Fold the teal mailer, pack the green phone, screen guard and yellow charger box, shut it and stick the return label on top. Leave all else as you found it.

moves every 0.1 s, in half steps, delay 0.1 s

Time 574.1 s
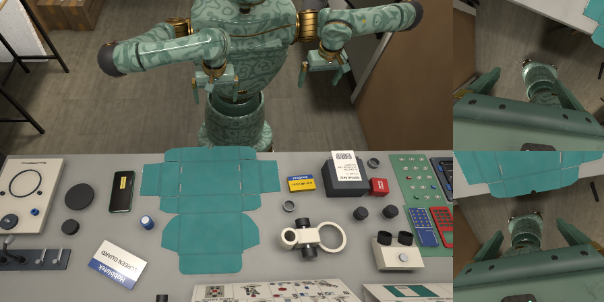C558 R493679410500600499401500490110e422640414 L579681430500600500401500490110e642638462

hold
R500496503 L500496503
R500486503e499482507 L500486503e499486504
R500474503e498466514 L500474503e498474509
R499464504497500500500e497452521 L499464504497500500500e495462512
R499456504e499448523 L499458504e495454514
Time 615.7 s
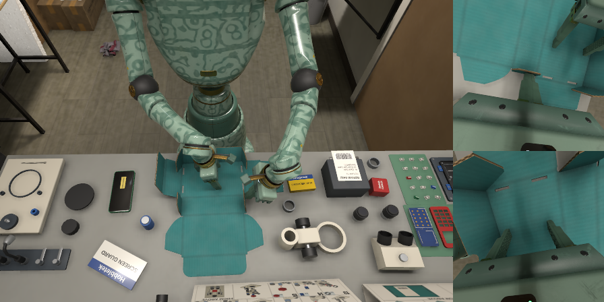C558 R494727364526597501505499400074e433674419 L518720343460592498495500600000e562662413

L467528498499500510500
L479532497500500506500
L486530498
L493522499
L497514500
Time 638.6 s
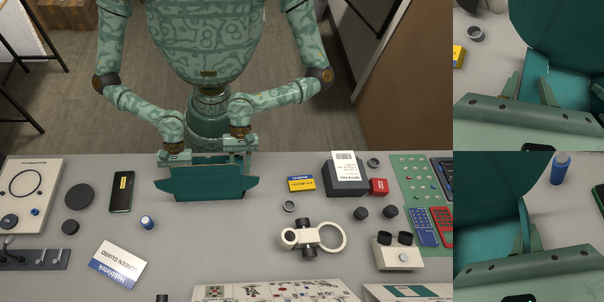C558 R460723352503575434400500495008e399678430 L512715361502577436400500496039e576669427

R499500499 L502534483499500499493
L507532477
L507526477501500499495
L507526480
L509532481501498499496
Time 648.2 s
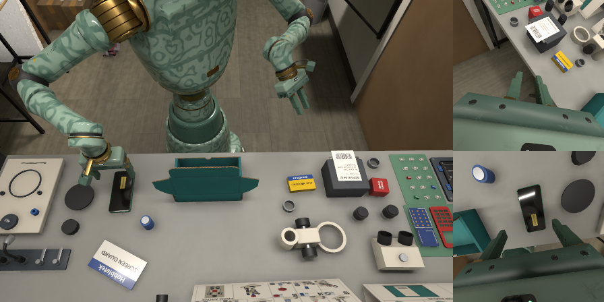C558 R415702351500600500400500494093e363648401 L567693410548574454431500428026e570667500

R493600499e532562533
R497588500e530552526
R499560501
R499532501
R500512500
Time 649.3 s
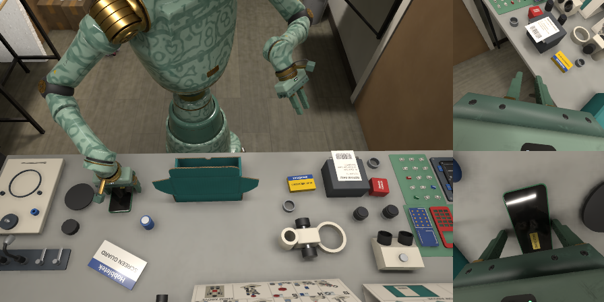C558 R413728351500600500400500493087e370663408 L567693410548574454431500428026e570667500

R500500500500500500490
R500500500500500500490
R500500500500500500490
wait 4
R500442500
R500384500
R507358501e459422461
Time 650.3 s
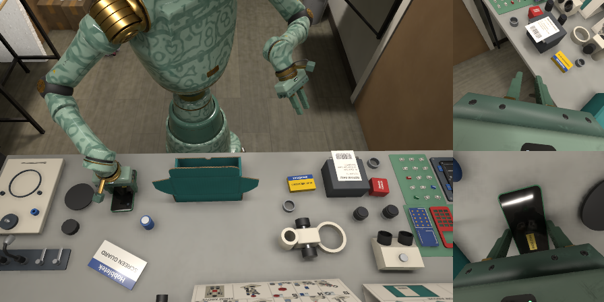C558 R413724351500600500400500494071e369661407 L567693410548574454431500428026e570667500

R516360503501498501500e469422454
R524360503501496501500
R530364505503492500500e487424443
R529370507503484500500e497440446
R522382509500474500500e502448456
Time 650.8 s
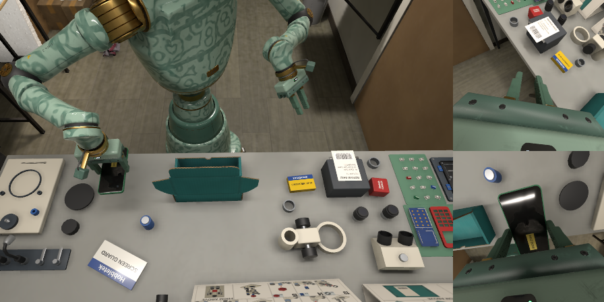C558 R418687352500600500400500491071e361640396 L567693410548574454431500428026e570667500

R512422511500452500500
R505462512501432501500
R525488514501422501500
R559494515500420500500
R596496518501420499500
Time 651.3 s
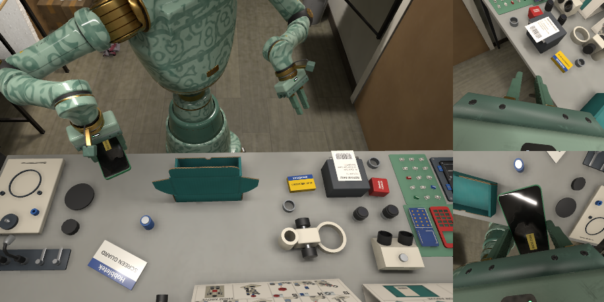C558 R422670355500600500416500446071e362634389 L567693410549574454431500428026e570667500

R620498518501424499500
R631498517500434500500
R636498516500444497500
R637500511500448497500
R635508510500450497500
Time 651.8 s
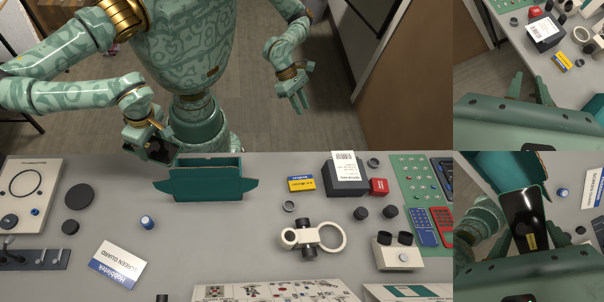C558 R453670359499600500466500406071e382613360 L567693410549574454431500428026e570667500

R621542511501458496500
R600580511501470496500e639468463
R570612508501482496500e633488476
R547622507500490494500e617506486
R529606507498494496500e589526490
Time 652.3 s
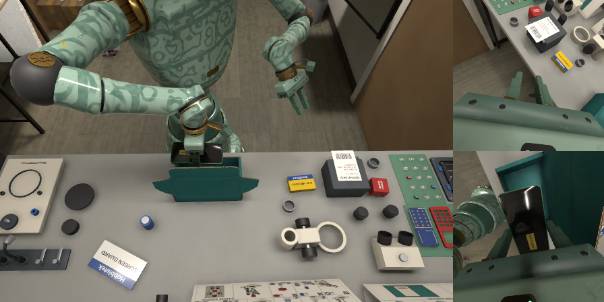C558 R481685362498600500499500400071e422594347 L567693410548574454431500428026e570667500

R520580504e562532493
R510544504500500497500
R503514503501500499500
R500498500
hold
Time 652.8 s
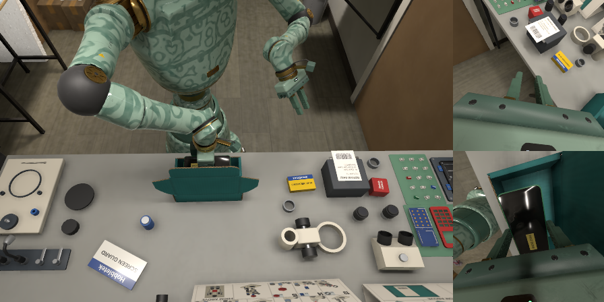C558 R486703363500600500503500400071e436599346 L567693410548574454431500428026e570667500

R500504500
R501528490
R500554482e543510503
R498568485e582496513
R499550492499500499500e576488517
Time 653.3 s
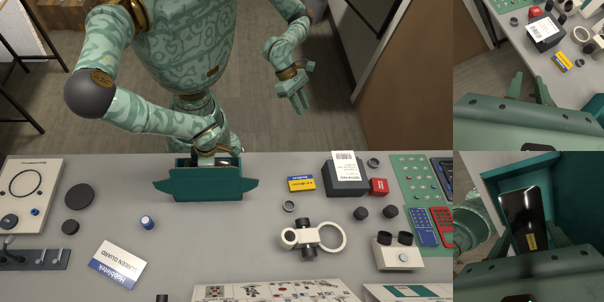C558 R486710361500600501502501400071e440602346 L567693410548574454431500428026e570667500

R498520496
hold
hold
hold
hold
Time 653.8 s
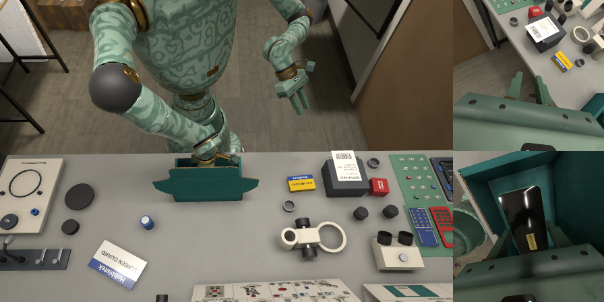C558 R486716359500600500502500400071e449600348 L567693410548574454431500428026e570667500

hold
R500498503
hold
hold
hold
R499502501e501504499 L500504500e482528503
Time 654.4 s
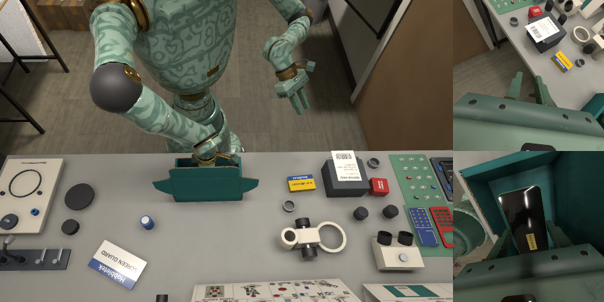C558 R486716360500600500502500400071e450600348 L567693410548574454431500428026e570667500

R499518501e503518497 L500518500e442578505
R499534501e505534494 L500534500e408618504
R500540500e507540493 L503542500e387628499
R500536500e507534493 L504536501e373616489
R500522500e504522496 L503522503e366588480
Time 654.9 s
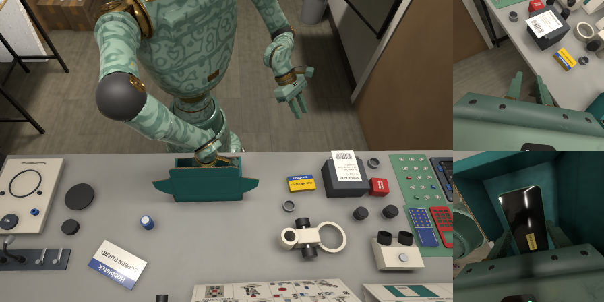C558 R486723360500600500502500400071e451606347 L567700410547575454430500428026e554687500

L502506504498498496500e385548479
Le437516490
L500496503
hold
hold
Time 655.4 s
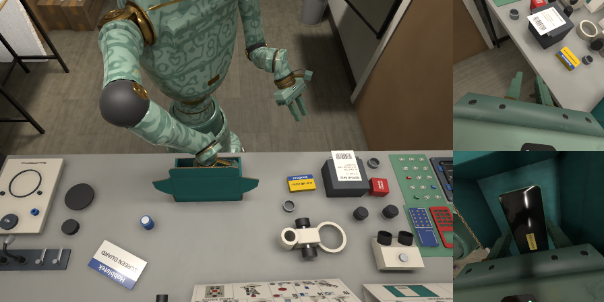C558 R486726360500600500502500400071e451609346 L567702410548574454430500428026e532699497

R499504501
R499508501e497516497
R500506500e493514496
R500504500500500500512e499508499
Re499504499
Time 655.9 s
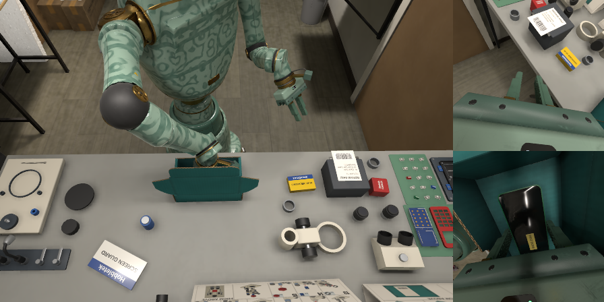C558 R486727360500600500503500400071e451611346 L567702410548574454431500428026e532699497

hold
hold
R499498501
hold
hold
R499452501e461478495
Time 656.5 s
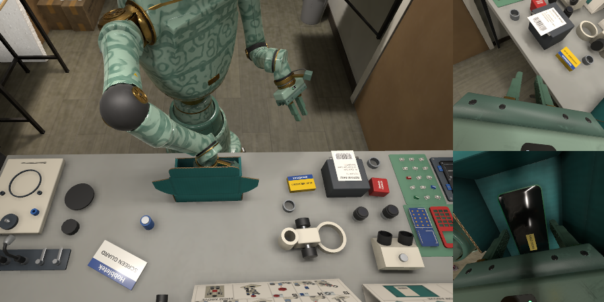C558 R486727360500600500503500400083e450611346 L567702410548574454431500428026e532699497

R496404504e426458493
R480392514e418446502 L499498501
R457408521499500501503e421450508
R424444513e404468509
R397472502501500501503e376492513
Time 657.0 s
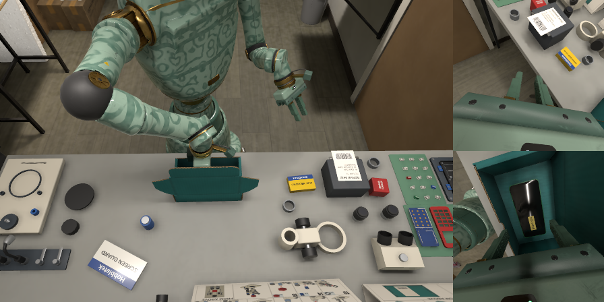C558 R482708362501600499502499400086e434601345 L567702410548574454431500428026e532699497

R379490498501500501500e353512522
R381492496500500503504e345526537
R395492498e365520547
R409494500e412488548
R410494496500500503504e456442547
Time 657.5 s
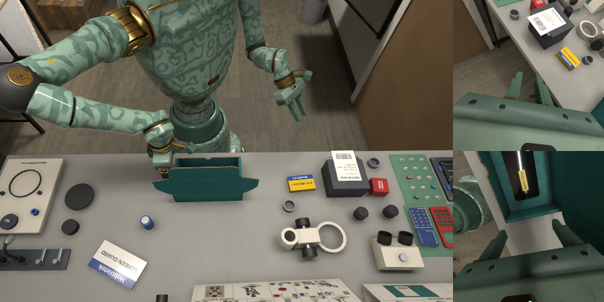C558 R454703361501600500503500400093e397604353 L567702410548574454431500428026e532699497

R399490488
R388484479500504503504
R391482460500512500500
R404482437500520500503
R427482414499528501500
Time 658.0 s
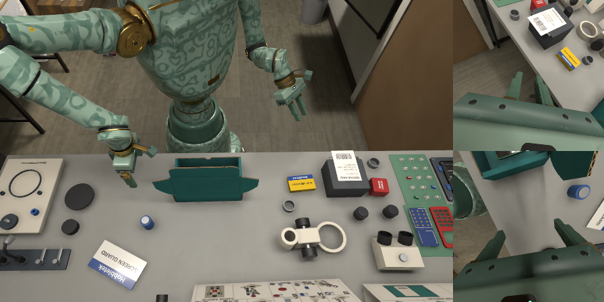C558 R428701356501600500500500400101e389585367 L567702410548574454431500428026e532699497

R446482407499532501500
R462486419500528500500
R474490442500520500500
R487494470
R497496492499502501503
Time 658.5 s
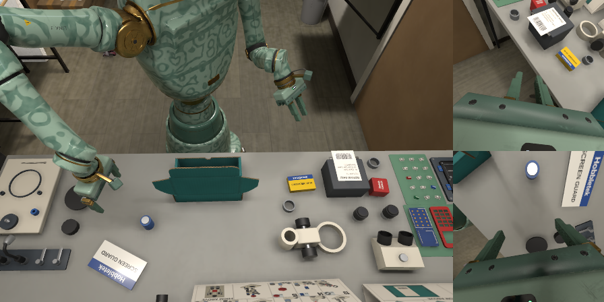C558 R415697335501600500476500403104e386585370 L567702410548574454431500428026e532699497

R500498500
hold
hold
hold
hold
R505500497500498500500
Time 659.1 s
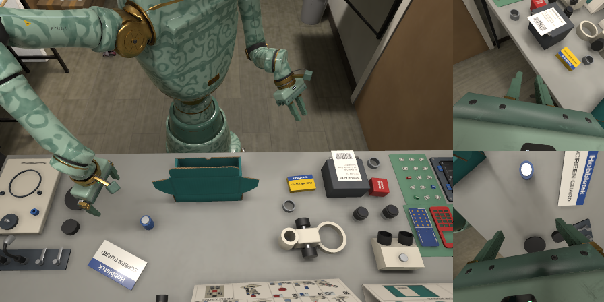C558 R414697334500600500475500403107e387585370 L567702410548574454431500428026e532699497

R515502486500494500500e493520493
R529504473499488499500e487536488
R543504458496484499500e485550481
R552502444493482499500e484564475
R560496433491482498500e486578474
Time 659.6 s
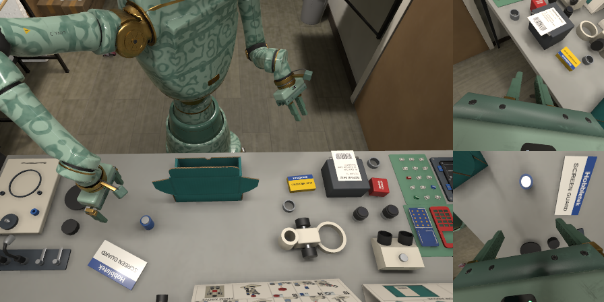C558 R420698329501600499483499402107e384591367 L567702410548574454431500428026e532699497

R562488421487482497500e488592474
R560480411484488497500e493602475
R550472408481496497500e497612479
R533470409483504498500
R512472414486512498500e518616486
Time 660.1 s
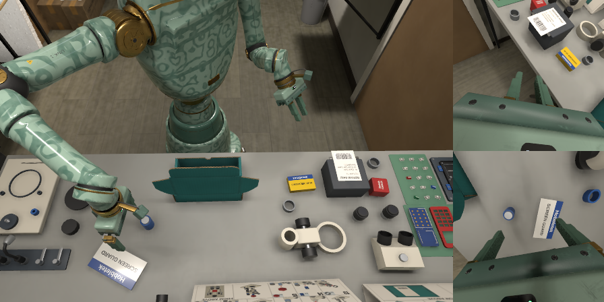C558 R435694308504599488494488401107e382617360 L567702410548574454431500428026e532699497

R487482427490520499500e525612493
R467498444496526499500e530610500
R454514462503528500500e536604505
R446534482510528501500e540596509
R446546501514526502500e540584512
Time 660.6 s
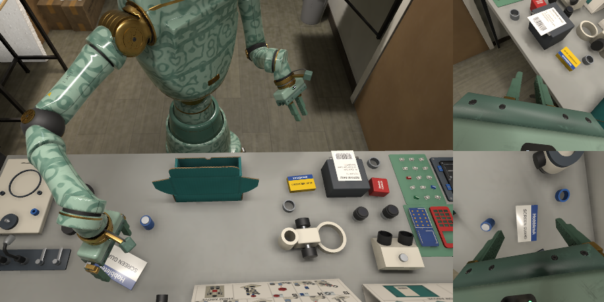C558 R431691290503598483476484404107e389646359 L567702410548574454431500428026e532699497

R453552514517522502500e539572513
R462550522517518502500e535558512
R473542522514512502500e528542511
R483530517511508502500e520526507
R491514510e510512504
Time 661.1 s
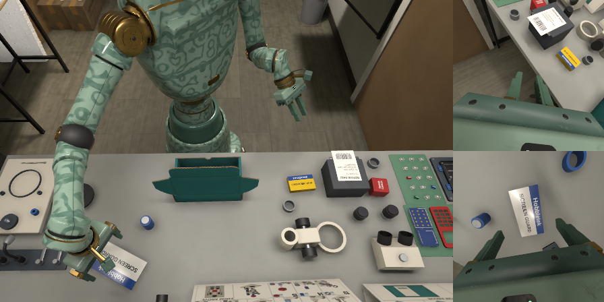C558 R420704293501600497459498409107e398664362 L567702410548574454431500428026e532699497

R499504504
hold
hold
hold
R500540497
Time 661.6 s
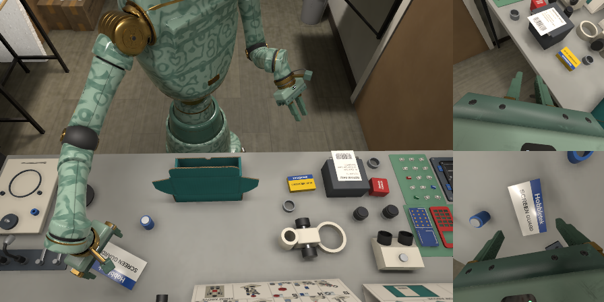C558 R419706294500600500458500409107e400665363 L567702410548574454431500428026e532699497

R500582494
R501596496500502500500
R501582496
R500556500
R499532501
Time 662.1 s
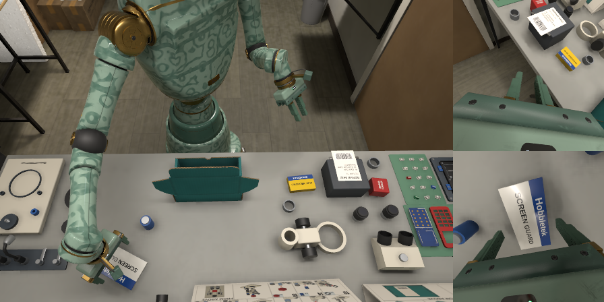C558 R419724293500600501457501410107e404670364 L567702410548574454431500428026e532699497

R500512500
R500504500
hold
hold
R503498500
R507498498500500500460
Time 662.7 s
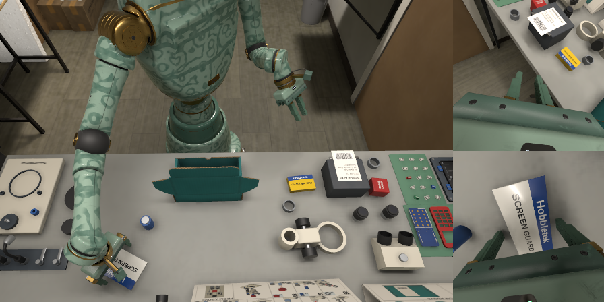C558 R420728293500600500457500410107e405671364 L567702410548574454431500428026e532699497

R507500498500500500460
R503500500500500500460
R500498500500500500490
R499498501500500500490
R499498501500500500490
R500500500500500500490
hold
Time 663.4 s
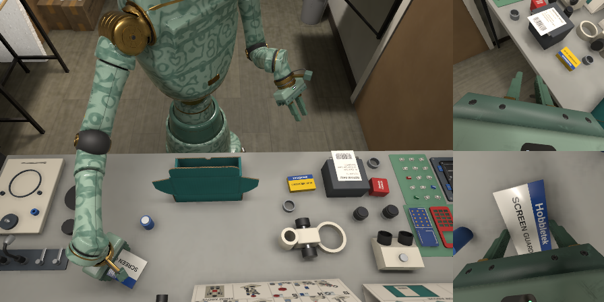C558 R420728293500600500457500410081e406671364 L567702410548574454431500428026e532699497

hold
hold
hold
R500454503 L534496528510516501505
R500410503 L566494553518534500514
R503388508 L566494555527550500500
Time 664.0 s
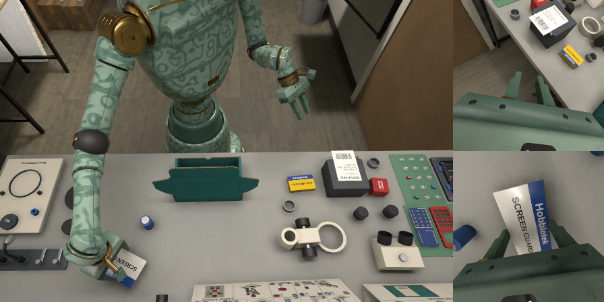C558 R420722293500600500457500410081e405671364 L572702414545577454425504434040e534699498

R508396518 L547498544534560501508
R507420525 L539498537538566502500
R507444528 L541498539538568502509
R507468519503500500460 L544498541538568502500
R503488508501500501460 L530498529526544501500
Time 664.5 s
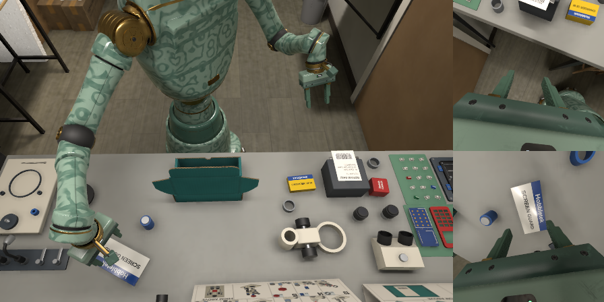C558 R422701298500600499457499410071e397665364 L585702426518591463402515488057e554691504

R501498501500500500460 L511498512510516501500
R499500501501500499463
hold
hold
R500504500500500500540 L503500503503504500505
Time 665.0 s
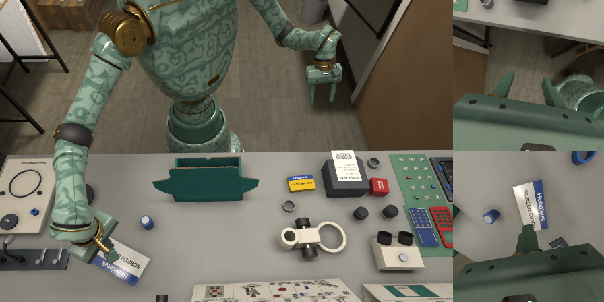C558 R422700299500600500457500410000e396664363 L587701428513594468401514502057e561687505

R496534489500500500540 L519498517511520499500
R496566480499500499540 L539496534521538500508
R498584485499500499540 L546496541526546501500
R499586492499500501540 L548496542527548503505e559444515
R497582497499500501536 L548496542528550501500e561434519
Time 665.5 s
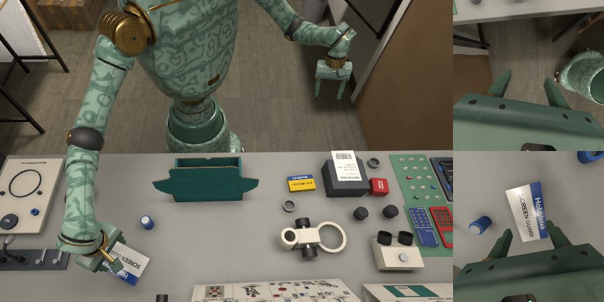C558 R422714296501600501457501410080e402669364 L595701435505598480406511531073e569681507

R499572499 L549496544527548500503e550438512
R499550501 L542496537521538500500e536452508
R499530501 L529496528516528500500e526464504
R499516501 L515496516508516499500e514478502
R500510500 L506498505503506500500
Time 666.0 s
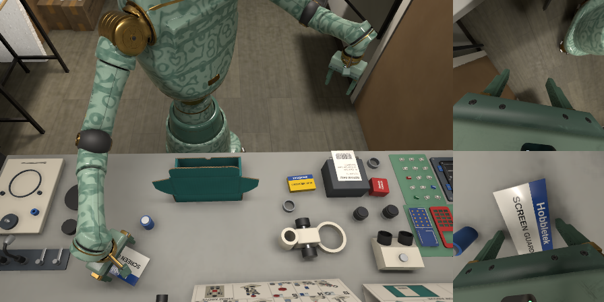C558 R422729295500600500457500410106e405673366 L606700445500600500423500563076e580667510

hold
hold
hold
R500500500500500500460
R500500500500500500460
R500500500500500500460
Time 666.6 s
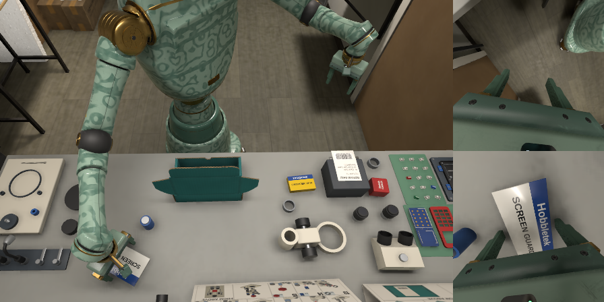C558 R422729295500600500457500410088e406673366 L606700445500600500423500564076e581666510

R499500501500500500490
R499500501500500500490
R500500500500500500490
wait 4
R499468501
R499436501
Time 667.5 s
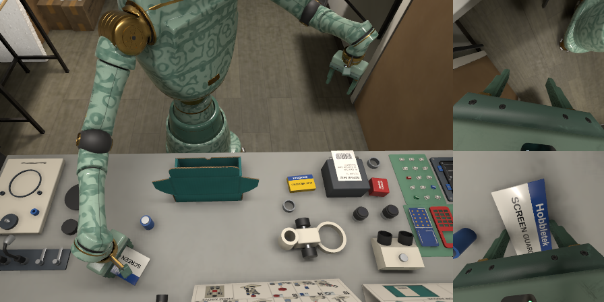C558 R422729295500600500457500410081e406673366 L606700445500600500423500564076e581666510

R499420501
R500422503
R500424506
R502428513
R504440520
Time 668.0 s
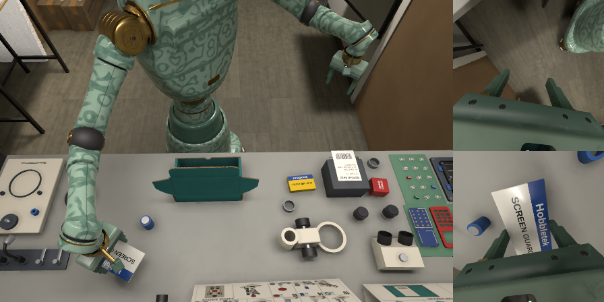C558 R422711296500600500457500410081e401669364 L606700445500600500423500564076e581666510

R504456520
R502476513
R500490506
hold
hold
